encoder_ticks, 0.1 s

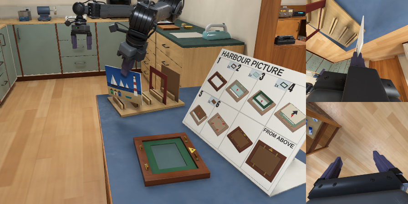R joints 4 -3 5 95 18 -95 122, 461 -269 992, 7 9 -99, 57 -82 -3, 94. L joints 30 1 44 72 15 -107 61, 508 429 1036, 10 -44 -89, 91 40 -10, 2. Torso joints 673. Base. Camera 900 1295 1319, -46 -79 -39, -86 50 0
2090,2009,2110,3130,2254,963,3438,94,2384,2058,2553,2866,2223,826,2744,2,673,0,0,2048

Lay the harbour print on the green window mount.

2090,2010,2110,3130,2254,963,3439,94,2407,2089,2595,2834,2300,865,2826,0,673,0,0,2048
